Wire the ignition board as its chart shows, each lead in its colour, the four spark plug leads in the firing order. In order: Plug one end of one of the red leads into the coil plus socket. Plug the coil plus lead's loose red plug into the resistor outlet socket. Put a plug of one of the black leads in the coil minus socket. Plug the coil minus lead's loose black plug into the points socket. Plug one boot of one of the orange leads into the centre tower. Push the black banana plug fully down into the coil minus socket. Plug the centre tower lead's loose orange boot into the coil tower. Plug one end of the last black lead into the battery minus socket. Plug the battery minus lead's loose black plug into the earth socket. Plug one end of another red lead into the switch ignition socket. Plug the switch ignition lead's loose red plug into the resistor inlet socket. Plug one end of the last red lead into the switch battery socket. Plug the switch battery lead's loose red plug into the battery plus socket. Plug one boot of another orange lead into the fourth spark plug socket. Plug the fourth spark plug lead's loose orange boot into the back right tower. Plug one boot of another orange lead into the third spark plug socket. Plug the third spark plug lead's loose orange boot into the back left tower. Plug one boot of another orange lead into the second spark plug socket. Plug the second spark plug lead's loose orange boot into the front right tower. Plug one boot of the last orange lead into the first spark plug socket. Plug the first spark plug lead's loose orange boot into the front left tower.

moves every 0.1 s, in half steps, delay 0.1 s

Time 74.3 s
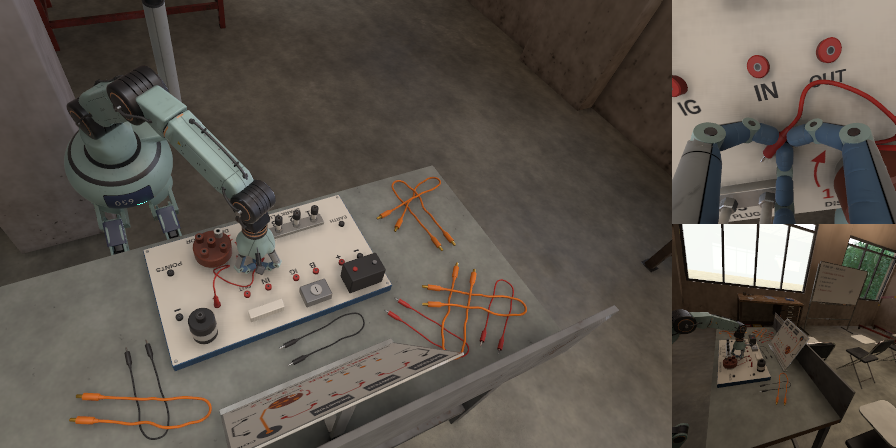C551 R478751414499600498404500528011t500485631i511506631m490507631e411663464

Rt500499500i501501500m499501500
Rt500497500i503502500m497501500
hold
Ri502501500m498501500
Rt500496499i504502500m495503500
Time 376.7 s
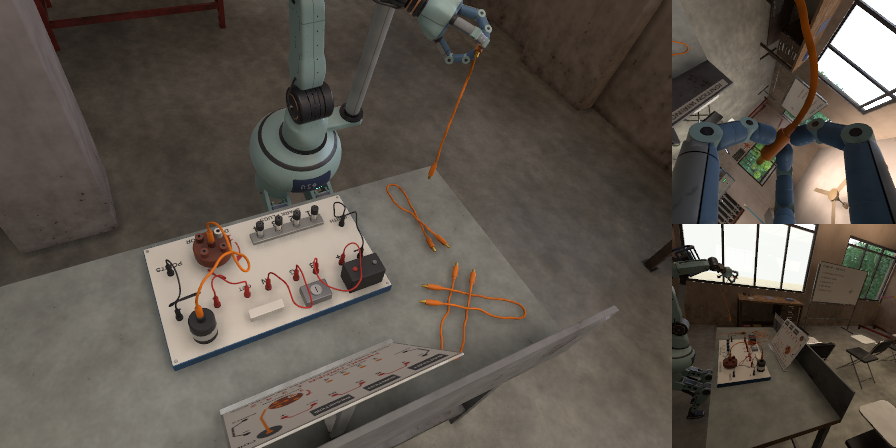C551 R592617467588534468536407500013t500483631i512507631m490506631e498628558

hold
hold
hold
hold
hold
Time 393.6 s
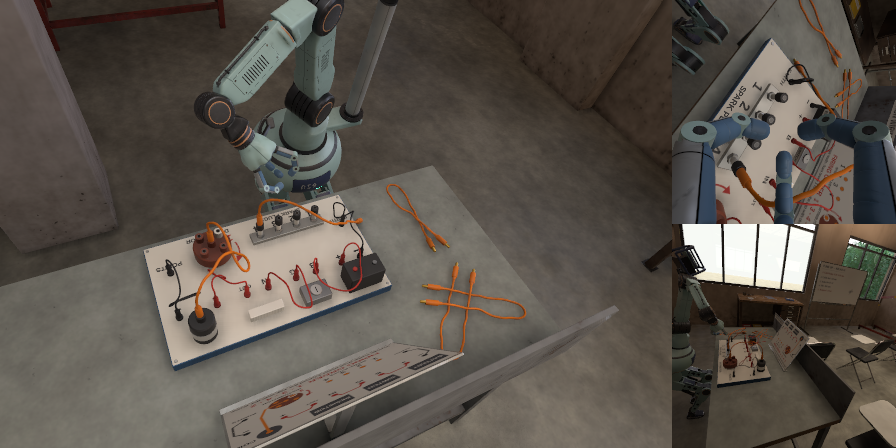C551 R495711455562579498552458426033t500475633i521512632m479512633e506631518

R550496520488442529500
R550498517488440526500
R550498513489438524500
R553498510489438522500
R554500505490438520500
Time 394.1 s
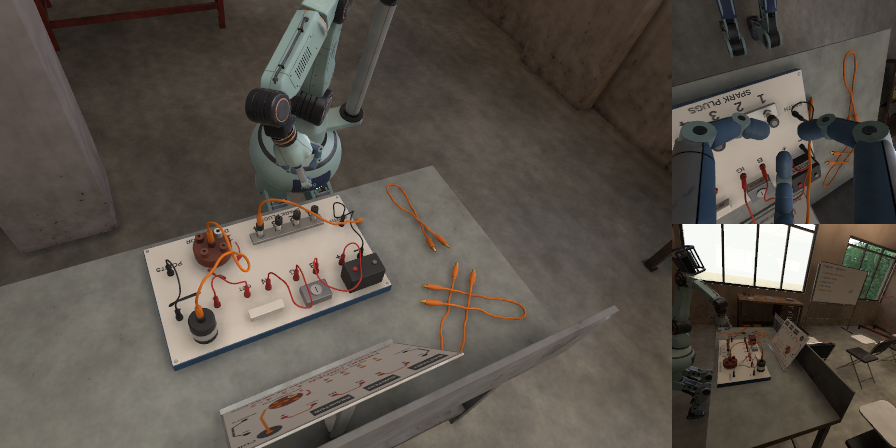C551 R508711461534593516592471473033t500475633i521512632m479512633e514629528

R552502501488436519500
R552502501490436517500
R553502502491436516500
R553502502489436514500
R553502502489436514500
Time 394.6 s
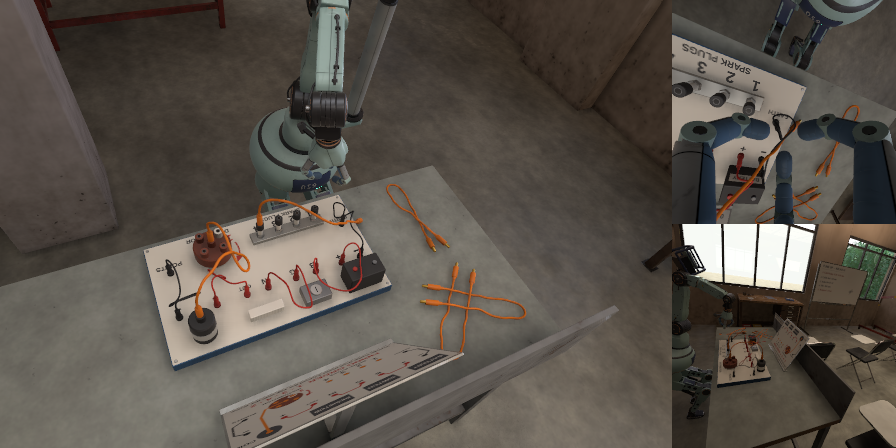C551 R522711462506598519593488534033t500475633i521512632m479512633e514628533

R552504504492436514500
R549510504492436514500
R545518504495436514500
R542526504498436516500
R539534502500436520500
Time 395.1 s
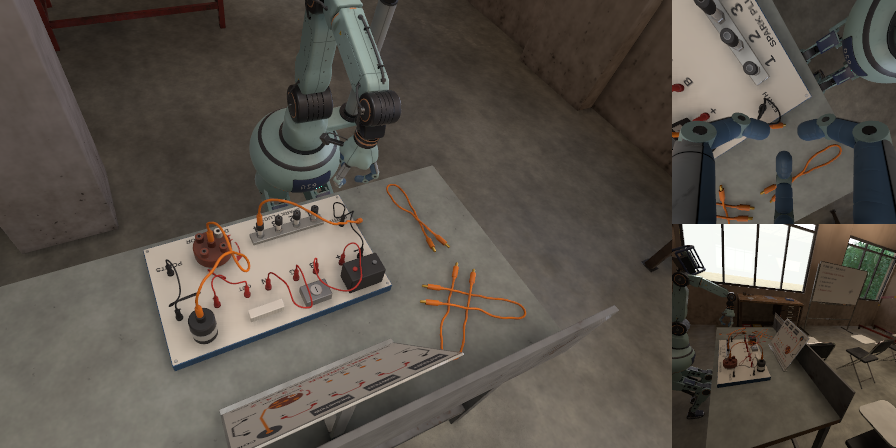C551 R534714462482598508556503583033t500475633i521512632m479512633e512628533

R536542502502438521500
R535544504504438521500
R532546504504436521500
R532546504504436521500
R532544504506438522500
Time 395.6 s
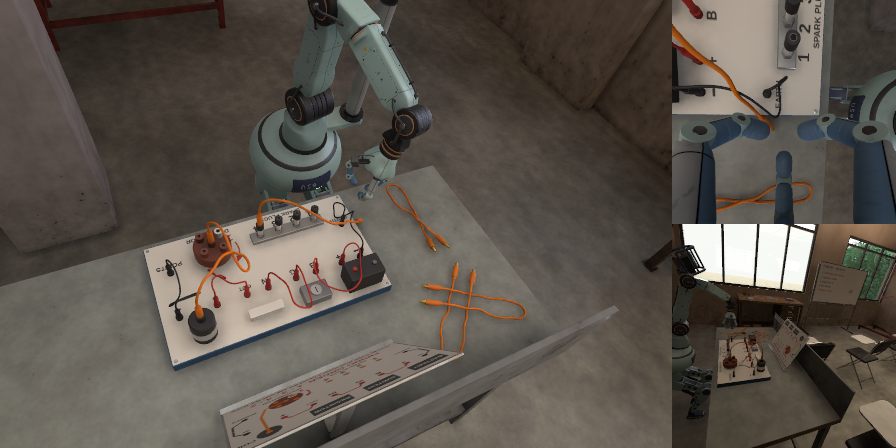C551 R543726463462592493497506600033t500475633i521512632m479512633e516630526

R532546504505438524500
R532546504505440524500
R528540503506446519500
R522534504505454516500
R515526504505466514500
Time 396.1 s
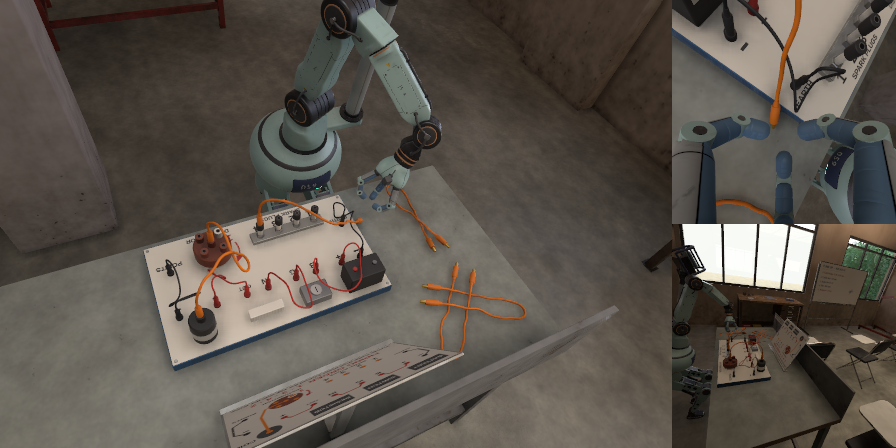C551 R551737463452584473444494583033t500475633i521512632m479512633e525633520

R510516503503476510500
R507508500
R503504500500496500500
hold
hold
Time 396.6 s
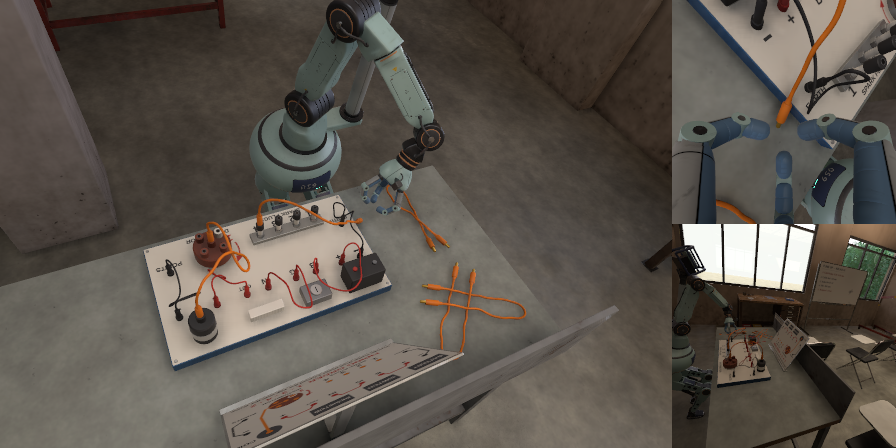C551 R553741463452581467432489573033t500475633i521512632m479512633e528634519

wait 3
R497500500
hold
hold
R492510497499496504500
R484522491498490509500
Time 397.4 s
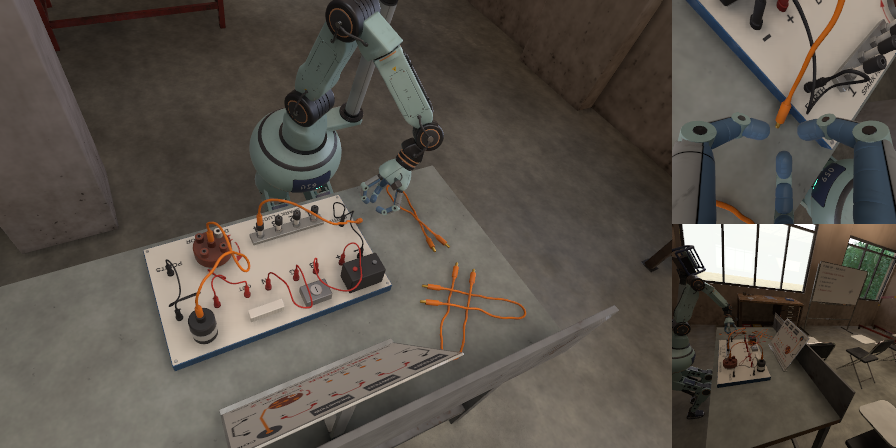C551 R553741463452581467432489572033t500475633i521512632m479512633e528634519

R475534486496484515500
R468544483497480518500
R469544482496482515500
R474536485496486512500
R483524490498490509500
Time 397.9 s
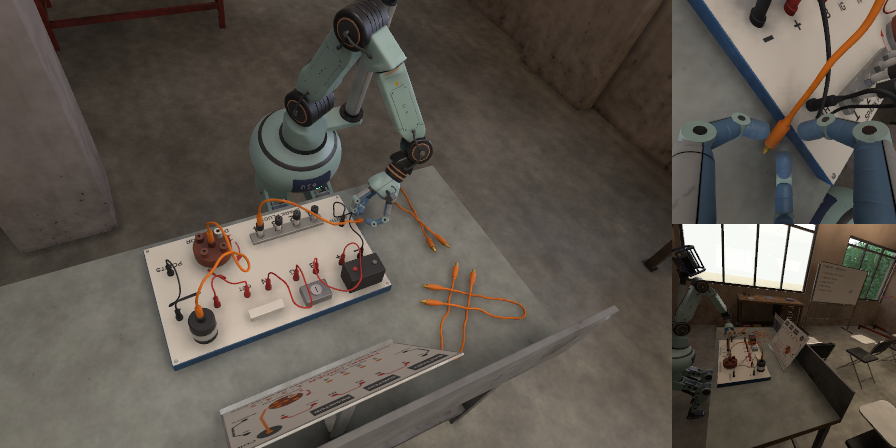C551 R545751458447573457424481562033t500475633i521512632m479512633e533637515

R492512494
R497504498
hold
hold
hold
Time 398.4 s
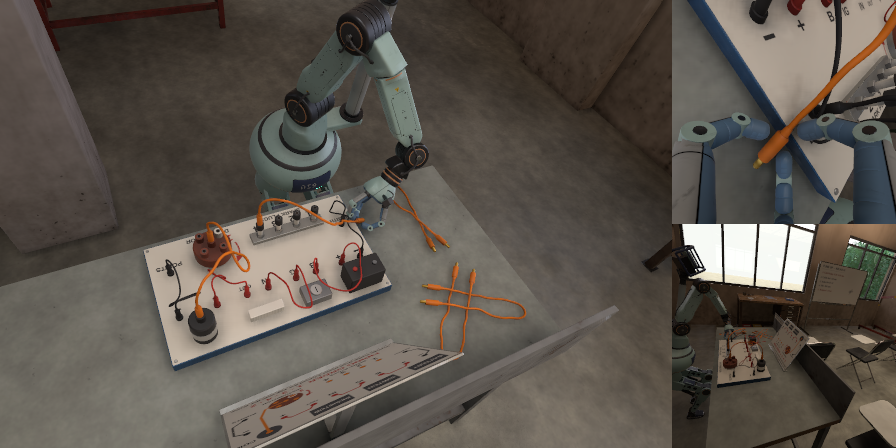C551 R543753457446572455423479560033t500475633i521512632m479512633e534638513

R502502501502508497500
R502502501505516496500
R502502501506522495500
R503504502509526494500
R502504501509524494500
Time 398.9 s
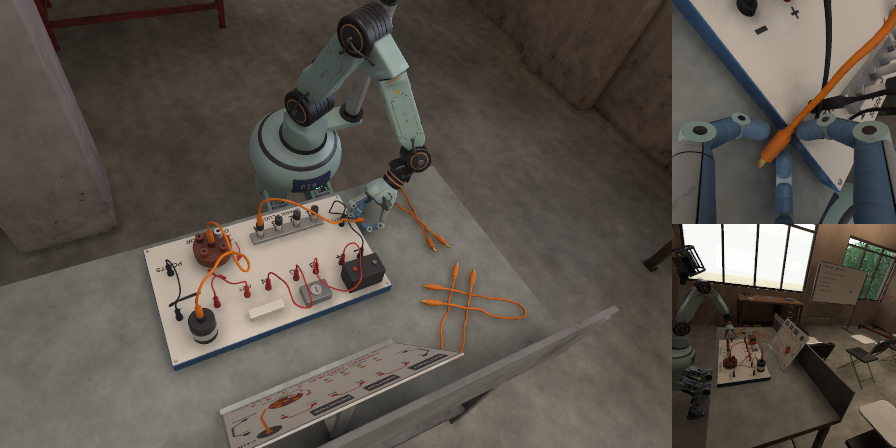C551 R544753458444575465430479569033t500475633i521512632m479512633e535639511

R502502501506520495500t500501500
R500502503t500503499i497499499m503498499
R499504502501504498500t500503500i498499501m503498500
Rt500503499i497498499m504498499
Rt500499500i500500501m500500501
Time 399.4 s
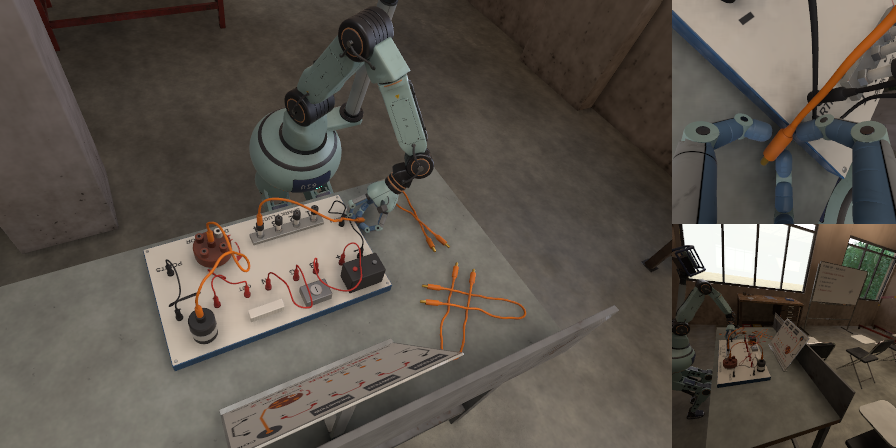C551 R544754459442578476439478576028t500478632i519511632m481511632e536640509

Rt500502499i496498499m503498499
Ri495497498m504498498
Rt500503499
Rt500502499
Rm502499499
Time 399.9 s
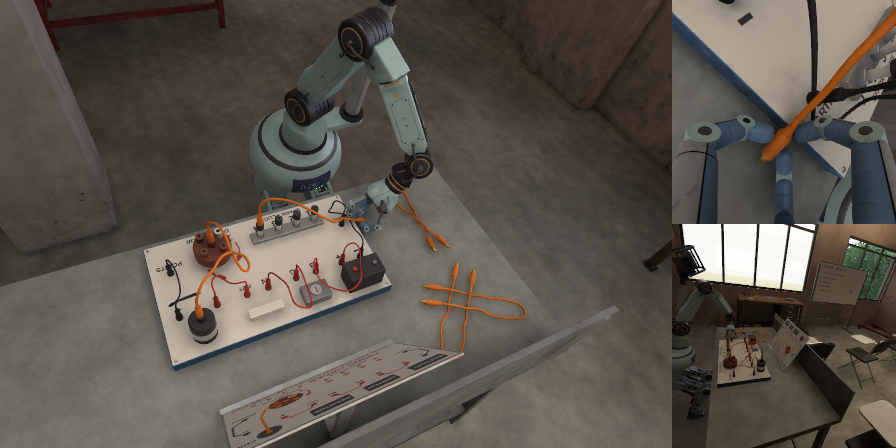C551 R544754459442578476439478576023t500480631i518510631m485509631e536640509

Rt500502500i495498499
hold
Ri495497499m501499500
Ri495497498
Rt500502499m502498499
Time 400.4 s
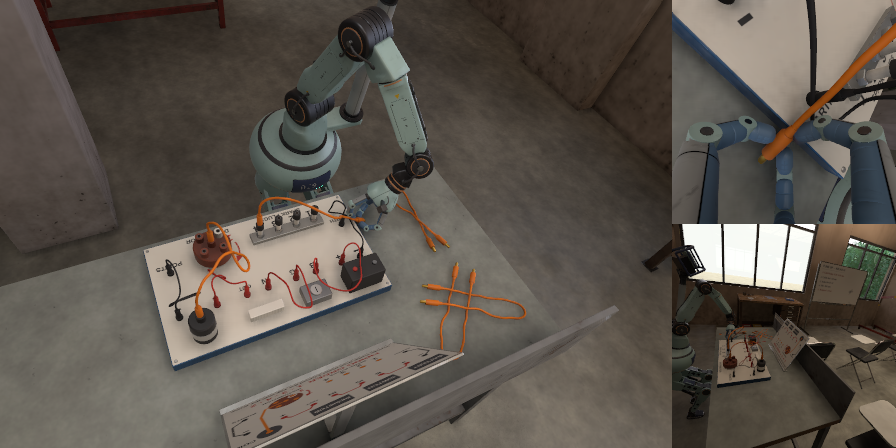C551 R544754459442578476439478576021t500482631i518510632m486509631e536640509

Rm502498499
hold
Ri494497498
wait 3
R503500500
R503496500
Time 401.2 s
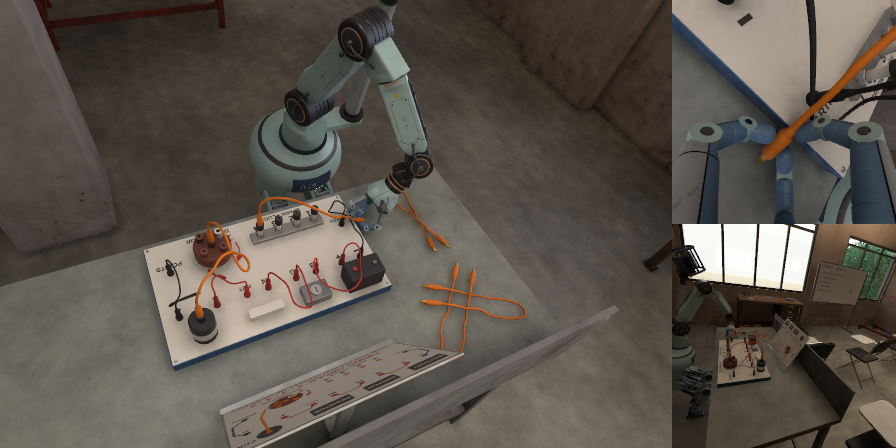C551 R544754459442578476439478576020t500482631i517510632m487509631e536640509

R500490500t500502499m502498499
R500482500t500503499i496497498m503498499
R500476500t500504499i496497498m504497498
R500476500t500505498i495496497m504497498
R500476500m504497498
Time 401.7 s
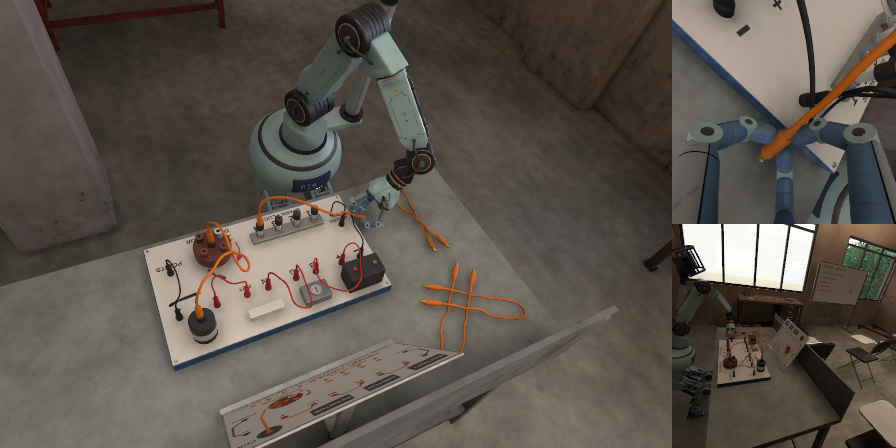C551 R544750459442578476438478576016t500482632i513509631m488508630e534638511

R500480500t500505498
R500486500
R500492500
hold
hold
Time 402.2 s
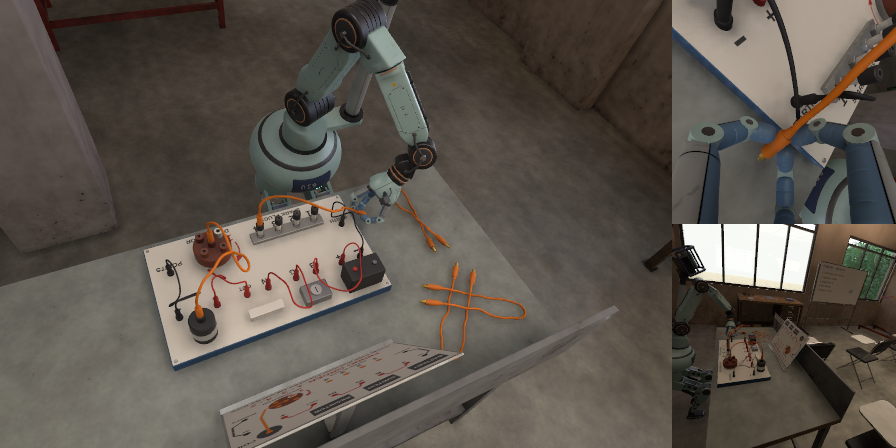C551 R544746459443578476438478576015t500483632i513508631m489508630e532637513

hold
R501490498t500508495i492494495m506495495
R501476498t500510494i490493493m508494494
R504458498498502499500t500511494i490493493m509493494
R505444496498506496500m507493495
R502436491494514491500i491492494
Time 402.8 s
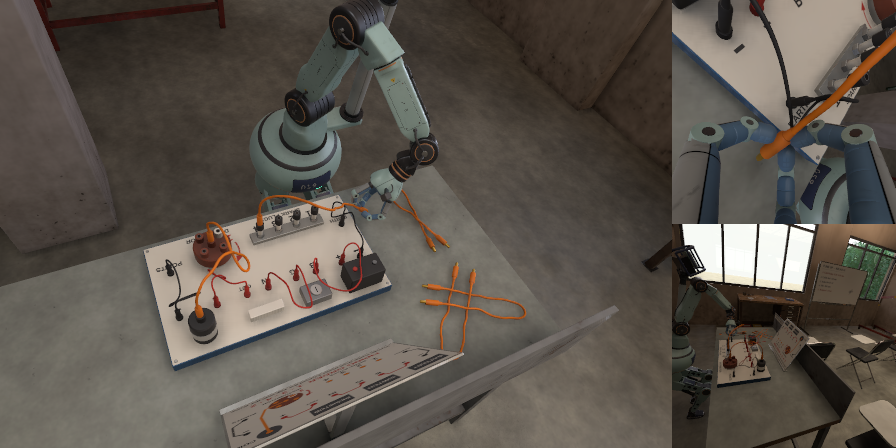C551 R544741458443578476439479576012t500483632i511508630m492508629e529635515

R498432489490524483500
R495434484486534475500
R492440481484544468500
R488444479482550464500
R487446478480554463500
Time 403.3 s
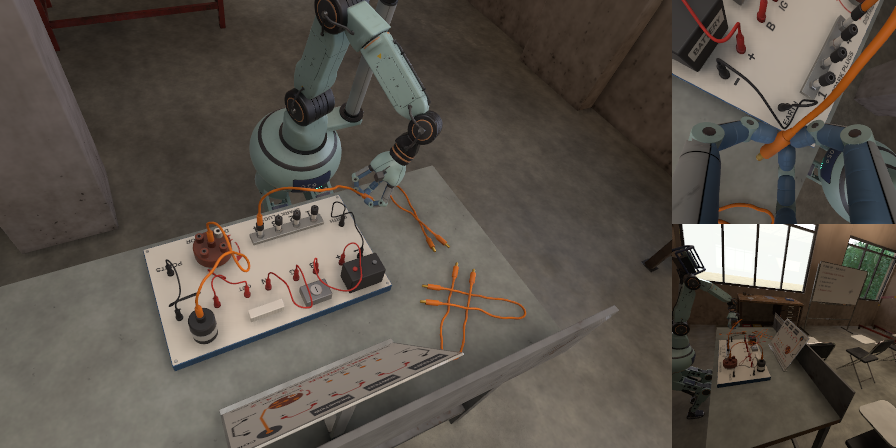C551 R544723455453586482459497591011t500483632i510508631m492508630e520631523

R486446479480554463500i492491493m505492494
R487444478480554463500t500511493i491491492m506491494
R486444479482554464500i492491493m505492494
R484446478483556462500m505492495
R481446476483556462500
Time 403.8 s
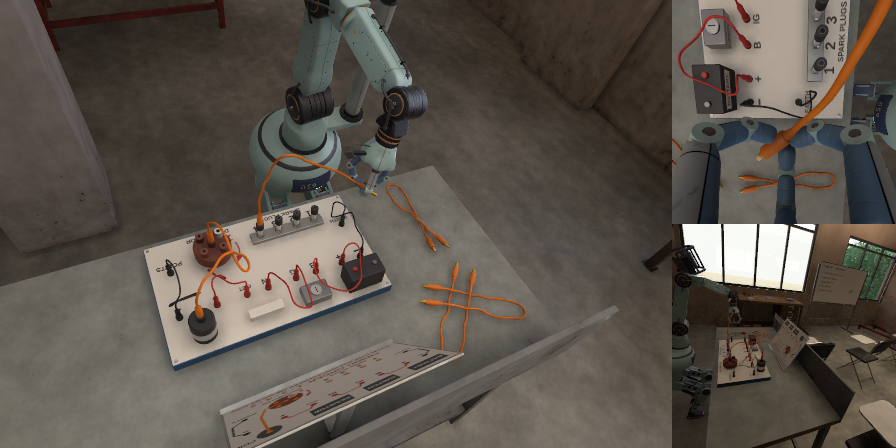C551 R541708449478596483513520597011t500483632i510508630m492508630e512628532

R478446476485556464500m504491495
R477446478485556464500t500512492i491490492m506490493
R475446476486554465500t500511493m505491494
R474446475486554465500t500513492i490490491m507490493
R475446474486554465500t500511493i493491493m504491495
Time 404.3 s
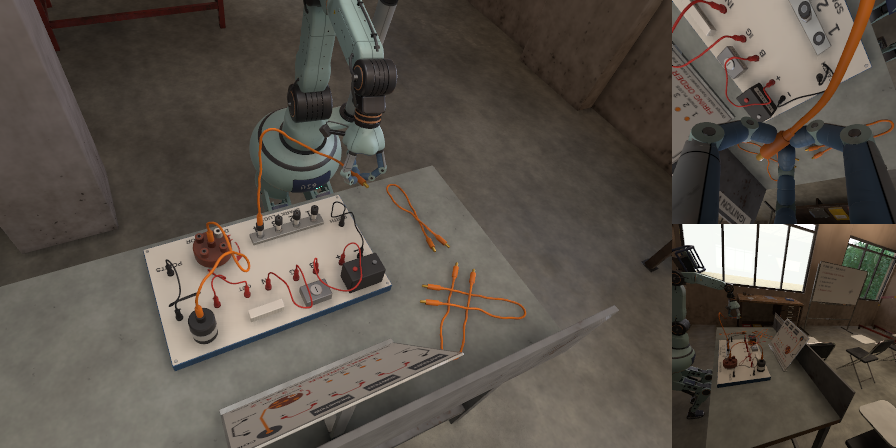C551 R536694442501597475567518572011t500483632i510508630m492507630e510627541

R478452479488548469500
R483462482490540473500
R487472488493528480500
R492482491495518486500
R496492495
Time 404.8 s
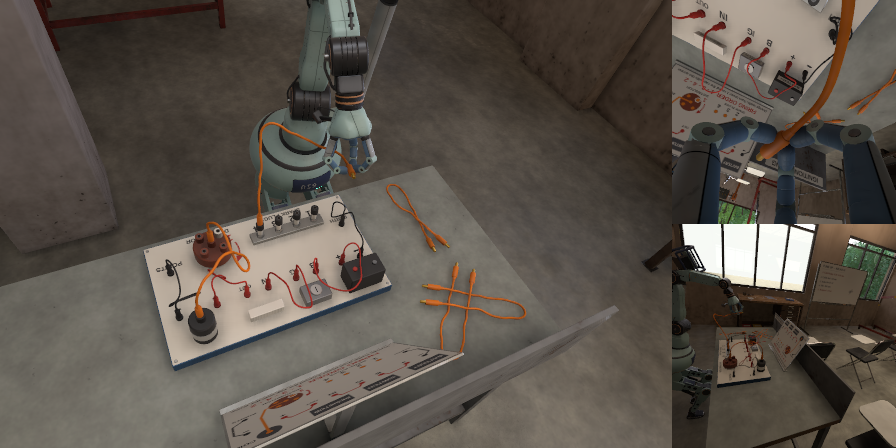C551 R531682437515591462593500537011t500483632i510508630m492507630e512627546

R498498499
R500500500500500500500
hold
hold
Rm503490495 B500498500
B499495500
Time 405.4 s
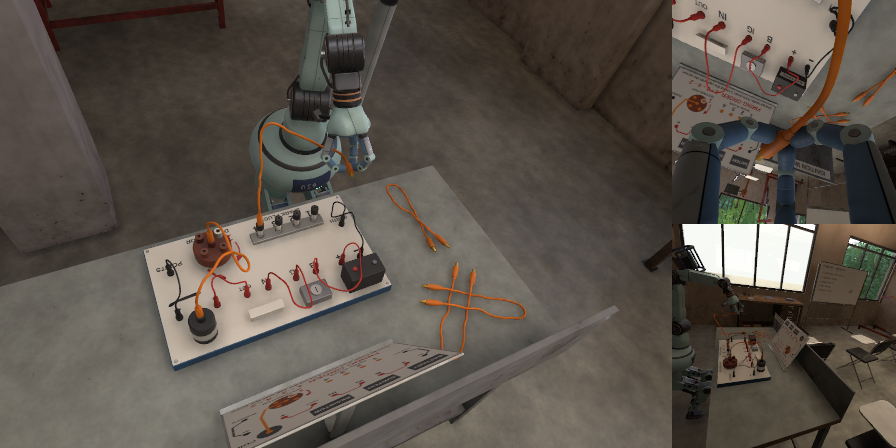C551 R531680436516590460594498533011t500483632i510508630m492507630e512627547

B498491500
B498487500
B497484500
B496481500
Rt500512492i494491494 B495477500
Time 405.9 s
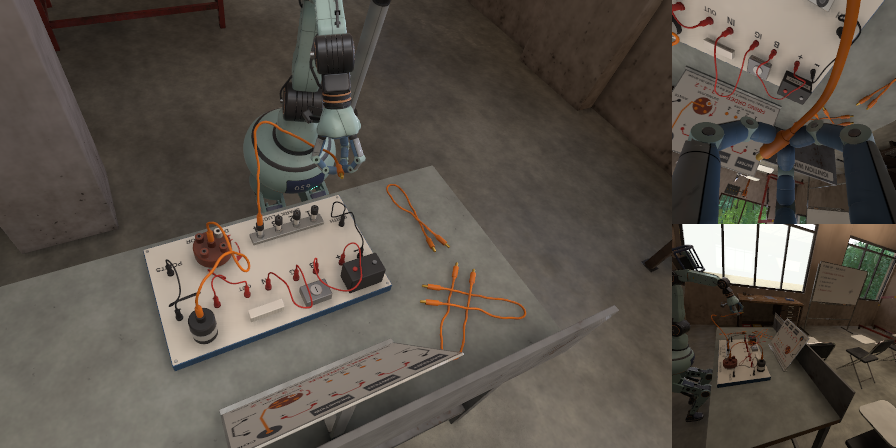C551 R525681434516590460594498533011t500483633i510508630m492507630e507627545

B495474500
B495472499
B494470499
B493467500
Rt500513492m502490496 B493466500
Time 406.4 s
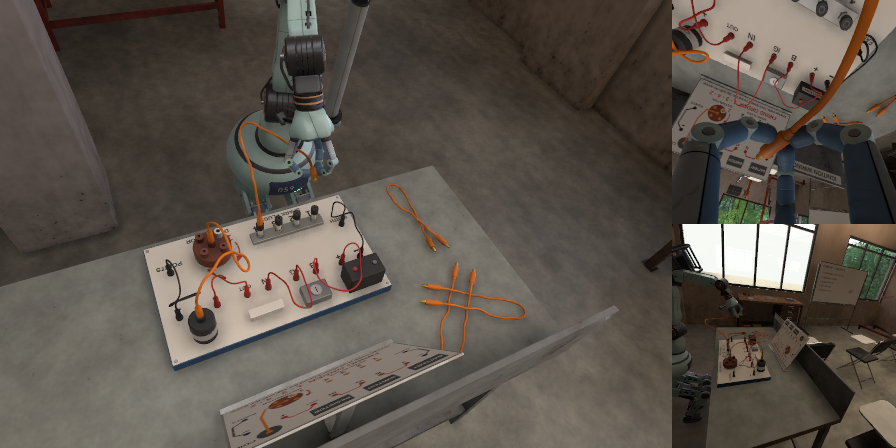C551 R509680430516590460594498533011t500483632i510507630m492507630e492627542

B493464500
B493463500
B493462500
B493462499
B492462499
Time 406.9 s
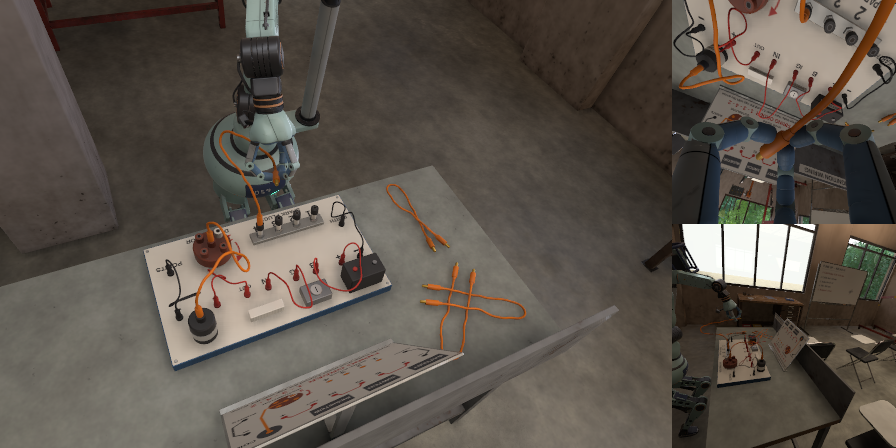C551 R489680425516590460594498533011t500483632i510508630m492507630e473627537

B492463500
Rt500512493i490493493m508493493 B493463500
B493464500
B493465500
B494467500
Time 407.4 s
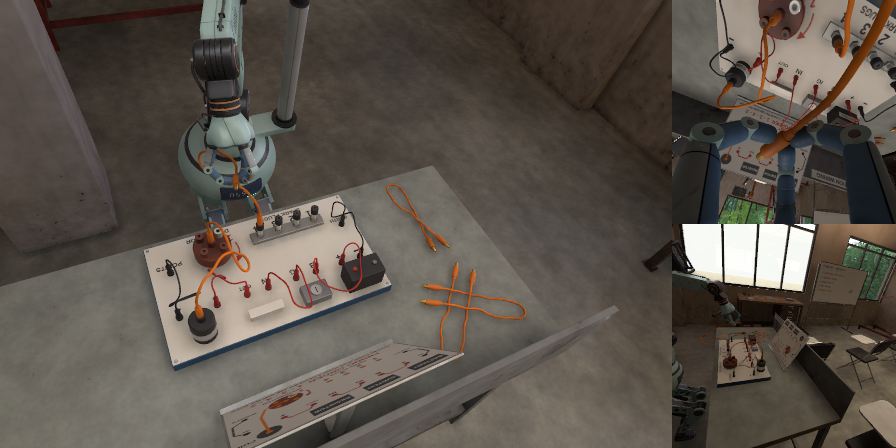C551 R469681420516590460594498533011t500483632i510508630m492508630e452627532

B494469499
B495472499
B495475500
B495477500
B496480500
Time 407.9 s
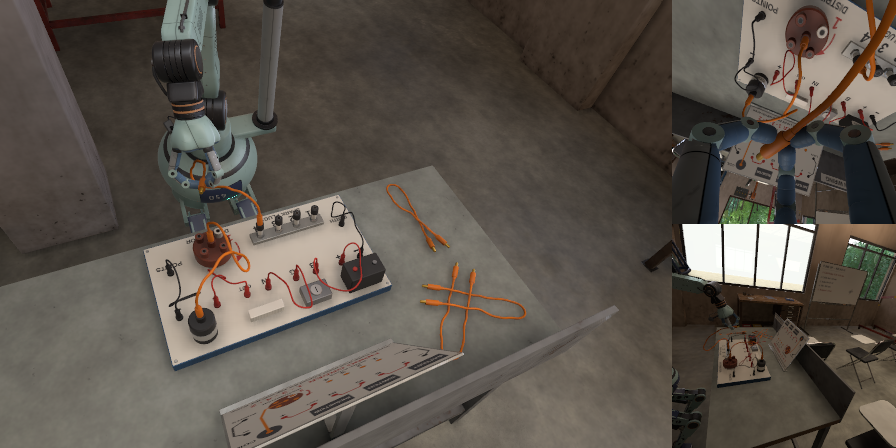C551 R453680416516590460594498533011t500483632i510509631m493508630e436627528

B497484500
B498487500
B498490500
B499494500
hold
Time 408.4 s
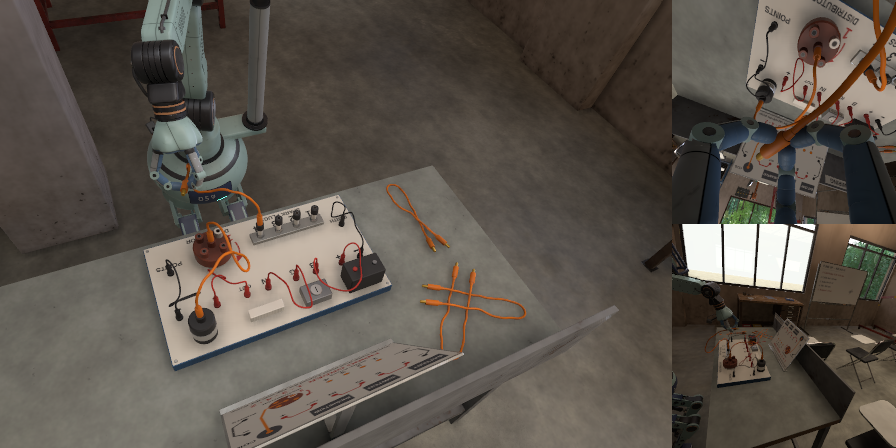C551 R445680415516590460594498533011t500483632i510509631m493508630e427627526

hold
hold
hold
hold
hold
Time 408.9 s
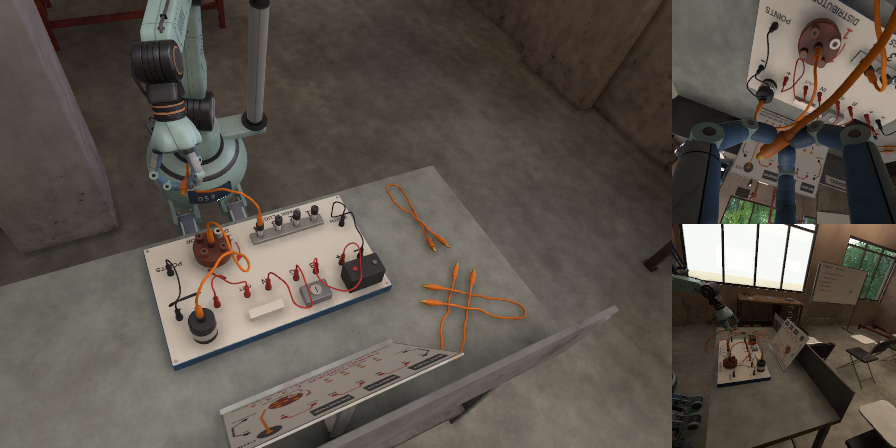C551 R445680415516590460594498533011t500483632i510509631m493508630e427627525

R498504499505506496500
R495508496510512490500
R490516493518520483500
R487522490526528479500
R484528488533534472500
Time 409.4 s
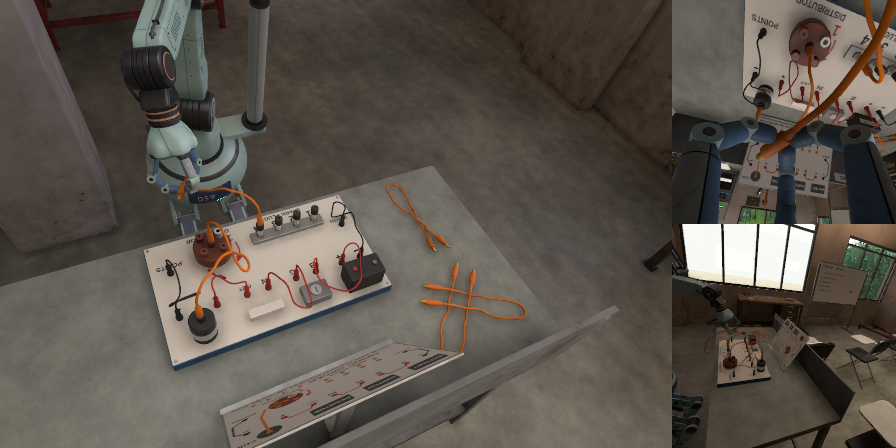C551 R444683414520593468597487521011t500483632i510509631m493508630e428627522

R482532487538538466500
R481534486541540466500
R482536487544540465500
R487536490545538464500
R490538493546534462500
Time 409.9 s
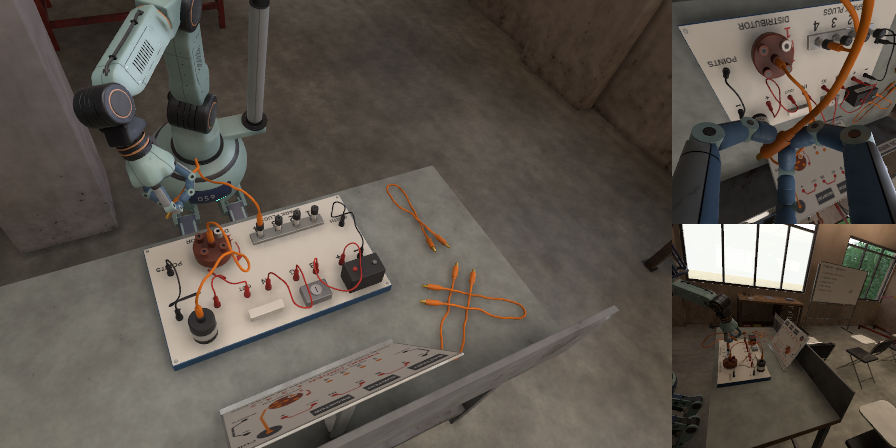C551 R440692411542591492587458474011t500483632i510509631m493508630e428630503

R496538495549530462500
R501540496550528463500
R504540498552524461500
R504540498552522461500
R504540498552520461500
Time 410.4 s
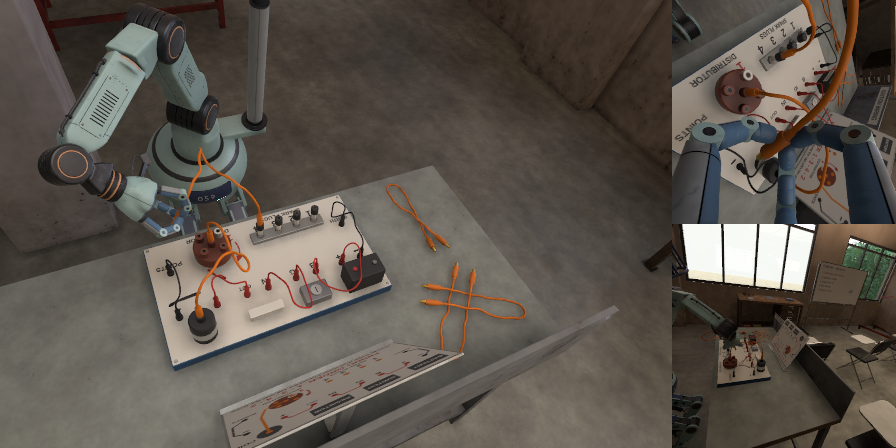C551 R441702411572568516557455432011t500483632i510509631m493508630e421637483

R506542499553518460500
R510544500548514463500
R515546504540510470500
R522550507531506478500
R527552508521504486500
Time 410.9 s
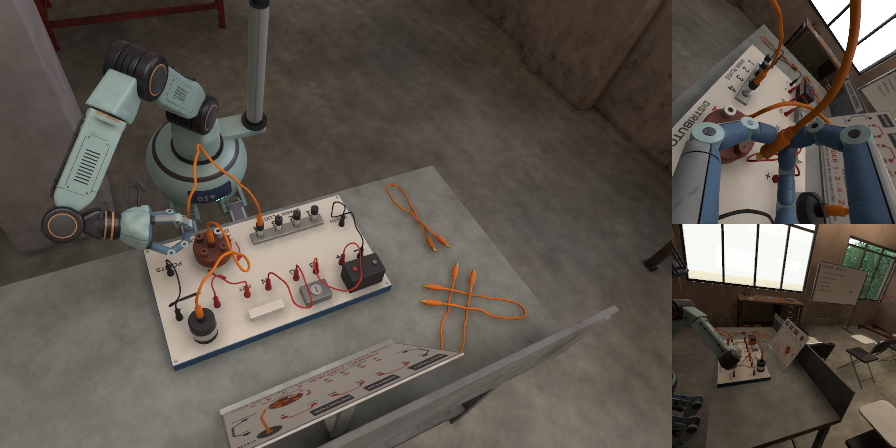C551 R444712411591531527535476409011t500483632i510509631m493508630e413649465

R525548506510504493500
R521540508
R515530506500500500500
R509518502
hold
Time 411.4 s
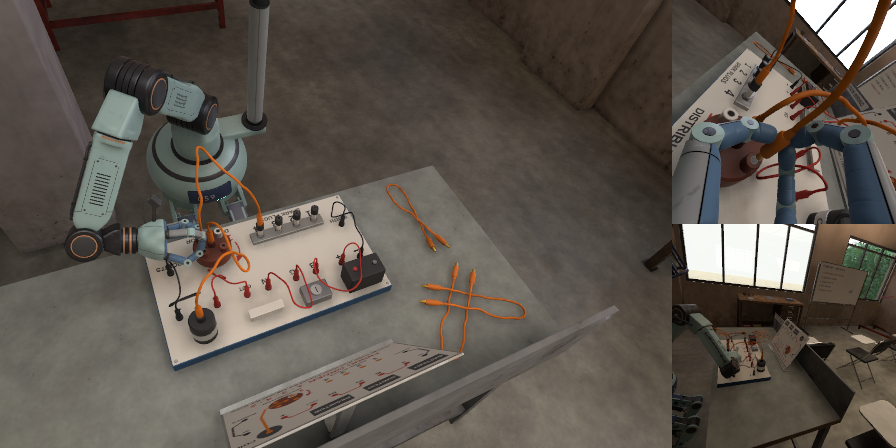C551 R450723413593524527532481407011t500483632i510509631m493508630e413654460

hold
hold
R497502500
hold
R499504502
R499506502
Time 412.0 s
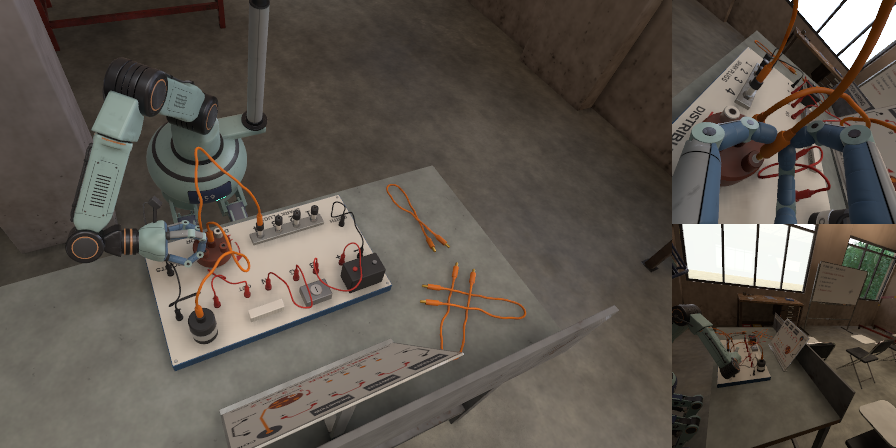C551 R450724413593524527532481407011t500483632i510509631m493508630e413654459

R501508498
R504508498
R504508498
R503508500
hold
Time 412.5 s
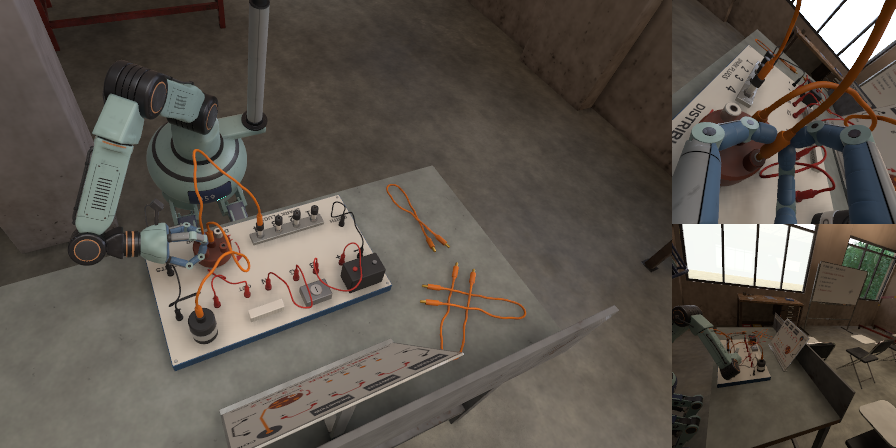C551 R450726413593524527532481407011t500483632i510509631m493508630e413655458

hold
hold
R496500499t500510495i492492494m505493495
R493502500t500509495i494493495m504494496
Rt500508496i495494496m503495497
R497500500i496494497m502495497
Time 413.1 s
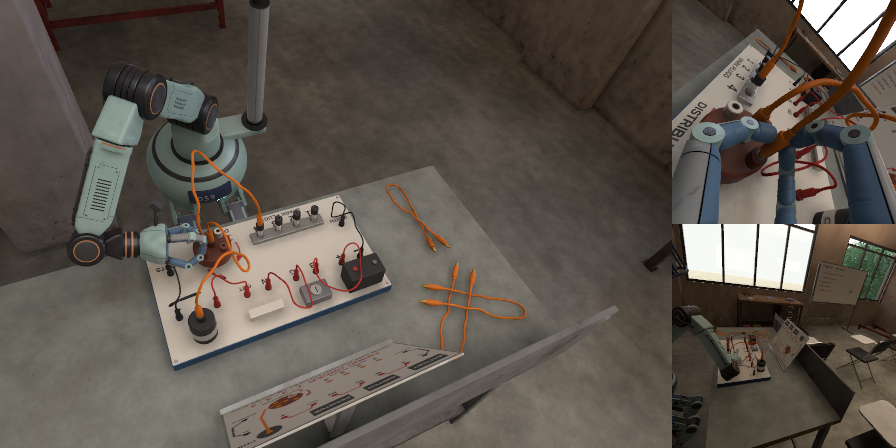C551 R450727413593524527532481407011t500483633i510508631m493508630e413656458

hold
Rt500507496m502495498
Ri497495498m501495498
Rt500510494i494493495m504493495
R500502497t500515490i487490489m511490489
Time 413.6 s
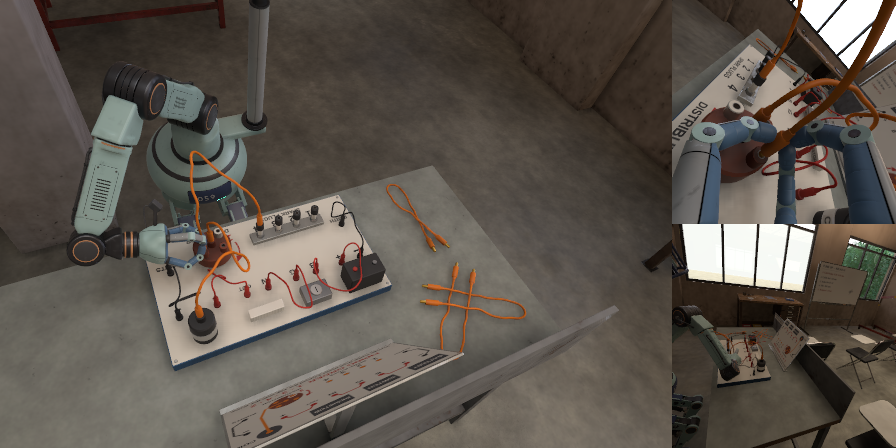C551 R449726413593524527532481407011t500483633i510508631m492508631e413656458

Rt500518487i483487485m515488485
R500504500t500518487
R500508500m513488486
R500510500t500519486i484486485m514486485
R500510500t500522484i480485480m517485481
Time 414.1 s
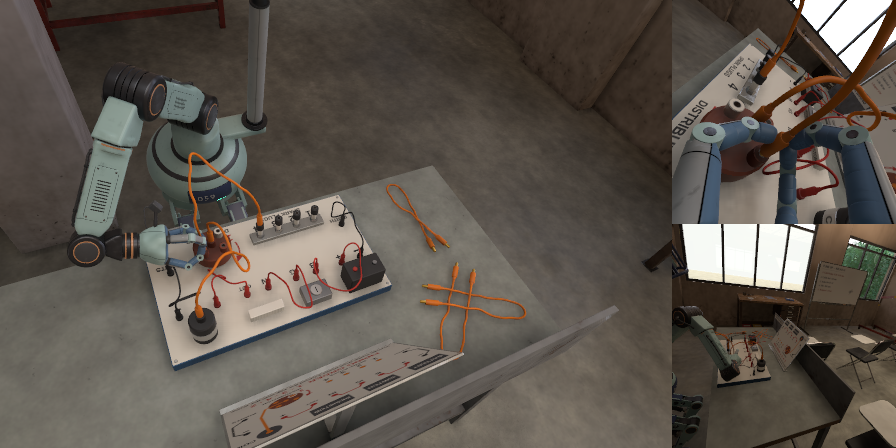C551 R449727412593524527532481407009t500484633i508508630m495508629e413656458

R500510500t500524481i478484476m519484477
R498512499i477484476m519484477
R498514499t500524481
R498516499
R498516499
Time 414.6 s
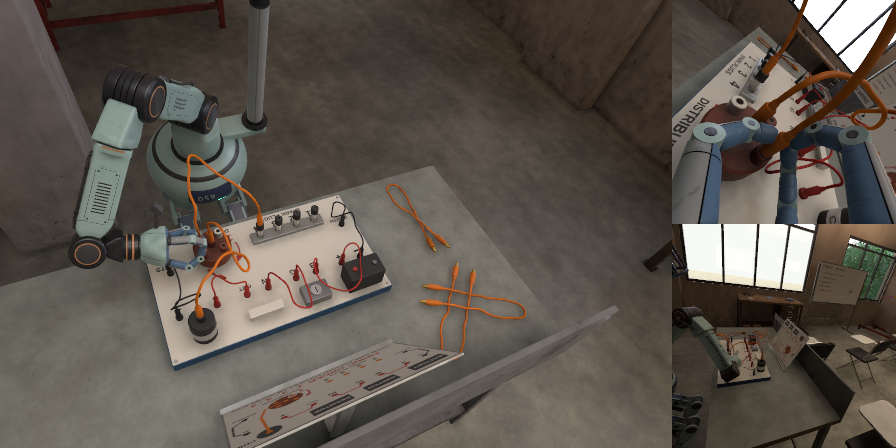C551 R449729413593524527532481407008t500485633i508508630m496508629e413657457

R498516499
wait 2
R500512497
R500510497t500523482i477483477m518484478
R498508499t500518487i482486485m513487485
R498504499t500506495i496495496m499495497
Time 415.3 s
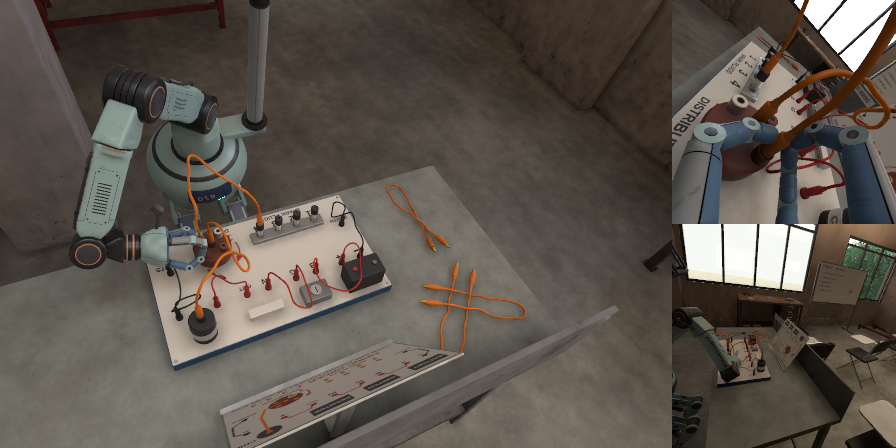C551 R449730413593525527532481407009t500485633i509509630m496508629e413657457

R498502499t500496499i507501502m488501502
R498500499t500496500i508501503m487502503
R498498499t500495500i511502503m485504504
R496496499t500495500i510502502m487504503
R490494497t500497500i504502500m490503501
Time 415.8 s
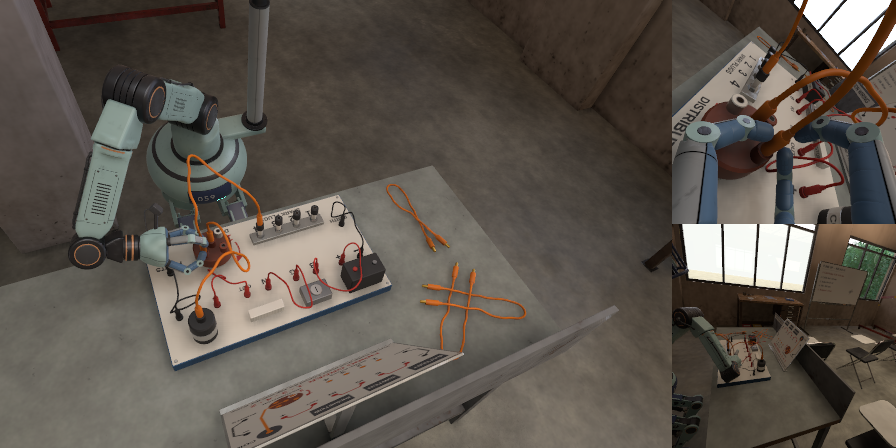C551 R449729412593524527532481407026t500479633i518510633m482511632e413657457

R482492494m493502501
R472482491m497501500
R463472490
R458462489496498502500m501500500
R460452487491494506500t500499500m502500499
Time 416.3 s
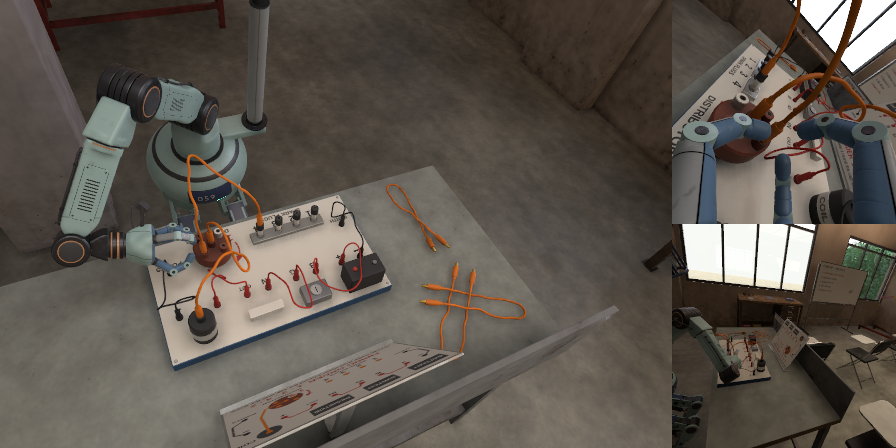C551 R442724410593525527532481407035t500477633i520512633m474513633e410657457

R468446486482488511500i501500500m503499499
R472442487471482516500m504499499
R481440488460476523500
R488442489456470529500
R494440488452466531500
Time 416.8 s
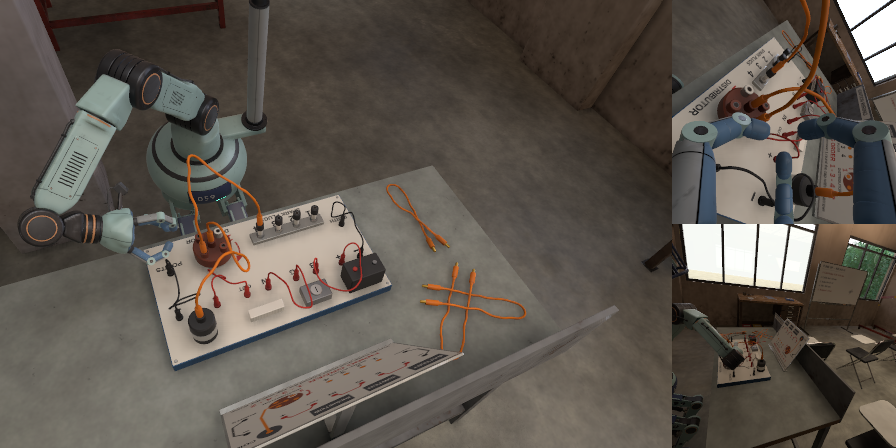C551 R434709407582547532551464422033t500476633i521512633m478512632e410652462

R496440489452466531500
R497438490453464532500
R500438493455460534500
R504436495456458535500
R508434499458458533500
